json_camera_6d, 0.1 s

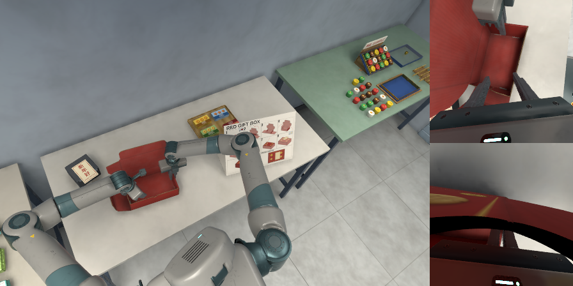R -221 176 1548, -13 55 83, 91 -27 32, 8. L -358 219 1391, 3 27 96, 69 69 -21, 66. Base. Camera 1438, 12 -55 -83
{"right": {"position": [-0.221, 0.176, 1.548], "rotation": [-0.392, -0.792, 0.468, 0.911, -0.265, 0.316], "gripper": 0.008}, "left": {"position": [-0.358, 0.219, 1.391], "rotation": [0.725, -0.669, 0.165, 0.688, 0.693, -0.214], "gripper": 0.066}, "base": [0.000, 0.000, 0.000]}

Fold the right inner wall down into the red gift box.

{"right": {"position": [-0.221, 0.178, 1.551], "rotation": [-0.389, -0.793, 0.468, 0.913, -0.263, 0.314], "gripper": 0.000}, "left": {"position": [-0.319, 0.224, 1.389], "rotation": [0.612, -0.788, 0.069, 0.788, 0.601, -0.138], "gripper": 0.066}, "base": [0.000, 0.000, 0.000]}
